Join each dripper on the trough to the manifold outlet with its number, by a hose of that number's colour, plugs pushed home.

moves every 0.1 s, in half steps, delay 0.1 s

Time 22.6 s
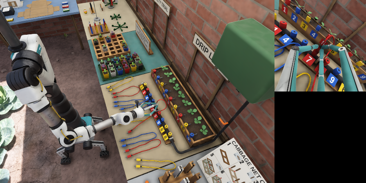C552 R529769425580526554557492418007t500486699i507505698m499507696e390734350

R498534484
hold
hold
hold
R499522490
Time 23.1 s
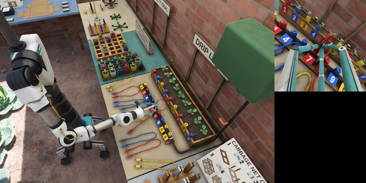C552 R529770425580526554557492418008t500485699i509504698m502506695e390734351

R497514494t500522492i475486488m514486491
R498506498t500508498i491495497m505495498
R498498500t500499500i501500500m499500500
R498496502t500499500i501501500m499501500
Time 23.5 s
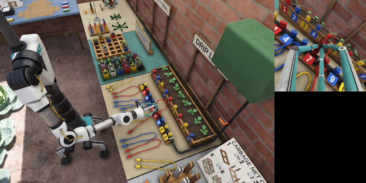C552 R529770425580527553557492418011t500483699i512505699m502506695e390733349

Rt500499499m497502500
Rt500499499i500501499m497502500
Rt500496500i505504500m492503501
Rt500492501i508506501m486504503
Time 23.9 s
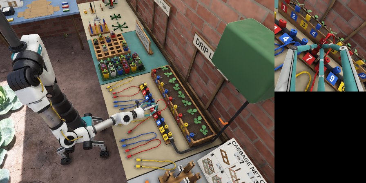C552 R529770425580528552556492418016t500480699i513507698m497509696e391733349

Rt500494501m486503503
Rt500499500m490502502
Rt500502500m494501501
R496498500
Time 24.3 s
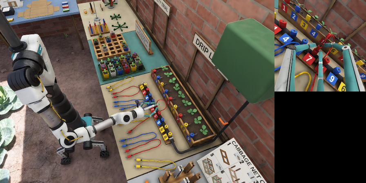C552 R529770425580528552557492418033t500476699i520511699m482512699e391733349

R490494497
R481490490
R466482481498500502500
R453474473497500506500
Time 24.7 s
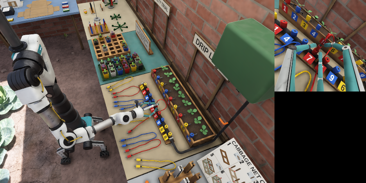C552 R527769424580528552556492418033t500477700i520511699m481512699e389733347

R447460469491500515500e503436395
R444448468486502524500e531398370
R446444465481502532500
R446450461478504538500
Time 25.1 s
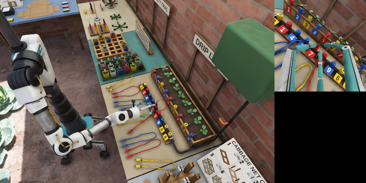C552 R520763419577539550557492418033t500477700i520511699m481512699e391721330

R443460454474504543500
R442468448472504545500
R442474444473502547500
R442478444473502547500
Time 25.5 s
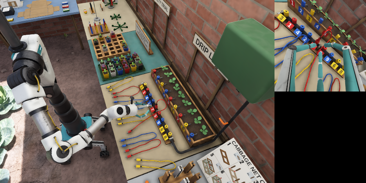C552 R511759411568561541556494417033t500477700i520511699m480512699e401699316

R444478445475502547500
R444478447475502547500
R445480449475504547500
R445484449475504547500
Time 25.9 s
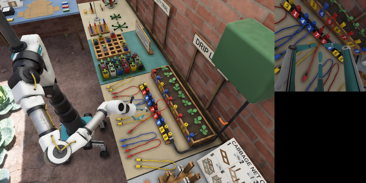C552 R502757401551580531556496417033t500477700i520511699m480512699e406686311

R447494451473502547500e530456501
R451506451472502545500e533466509
R453518455474502545500
R455528456474504545500
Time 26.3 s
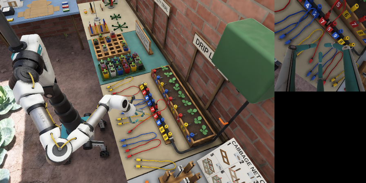C552 R493758392531593518555498417033t500477700i520511699m480512699e410680312

R457534456474504545500
R457538458474504545500
R462542462476502541500
R466548467479502534500
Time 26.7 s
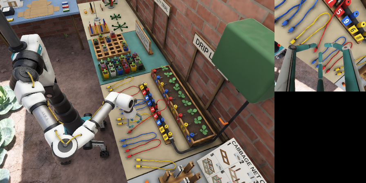C552 R486765385509599505554500416033t500477700i520511699m480512699e416681316

R473554477485502526500
R482556486
R491548493
R496538498
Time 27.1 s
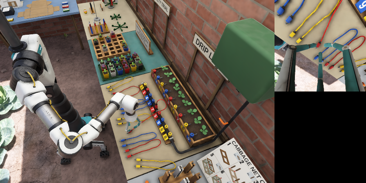C552 R482773381497600499553500415033t500477700i520511699m480512699e418684320

R496522500
hold
hold
hold
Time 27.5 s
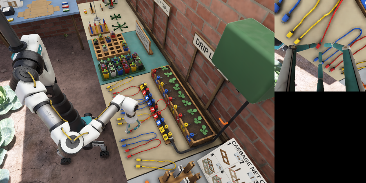C552 R482777381497600498553500415033t500477700i520511699m480512699e418685320

hold
R498504500498500502500
R498512500
R498524500498498502500
R498534500498498502500
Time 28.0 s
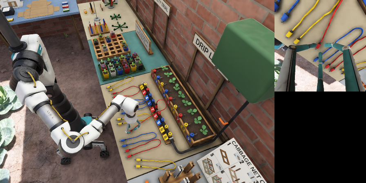C552 R482778380496600498553500415033t500477700i520511699m480512699e419686321

R498536500
R498534500
R498526500
R498518500
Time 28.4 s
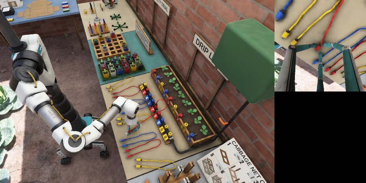C552 R482784380495600497554500416033t500477700i520511699m480512699e419688323

R496510502
R496504502
hold
hold
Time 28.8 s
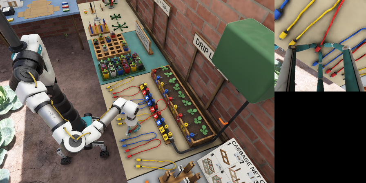C552 R482786380496600497554500416033t500477700i520511699m480512699e419689323

hold
Rt500505500i496498500m503498501
hold
Rt500505500i496498500m504497500
Rt500505500i496497500m505497500
Rt500505500i496497500m505497500
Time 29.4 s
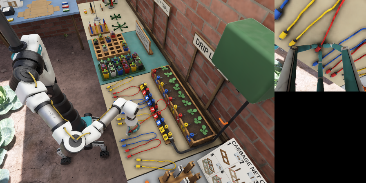C552 R482786380496600497554500416023t500483700i515509699m484509700e419689323

Rt500505500i496498500m505497500
Rt500500499i495498500m500499500
Rt500504498i496497498m505496497
Rt500509497i493494496m510493495
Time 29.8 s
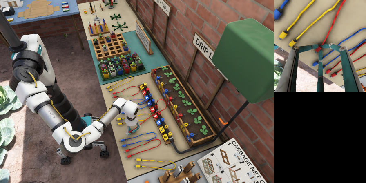C552 R482785380496600497554500416017t500484700i511507700m487509700e419689323

Rt500513496i489492495m514491494
Rt500513496m511492496
Ri490492496m507492497
Rt500510497i493492497m504493499
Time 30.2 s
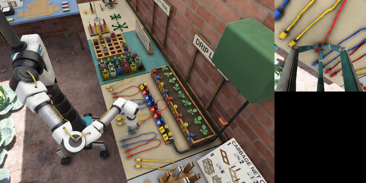C552 R482785380496600497554500416011t500486699i509507699m492507698e419689323

Rt500508497i496493497m501493499
Rm502493499
Rt500510497
Ri496493498m502493499
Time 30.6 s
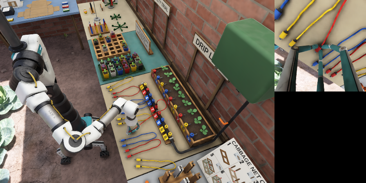C552 R482785380496600497554500416012t500485699i510506698m491507698e419689323

R498494502t500514496i491490496m506490497
R498486502t500517494i487487494m510487495e504488496
R502470502i487487493m510487494
R508450503502500496500t500518494
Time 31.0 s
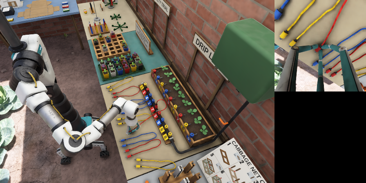C552 R482784380496600497554500416010t500485699i509505698m492506698e419688322

R523432504505502487500t500517495i484491493m515490493
R541418508510502477500
R559408510515504466500t500515495i486491494
R576404514518504460500
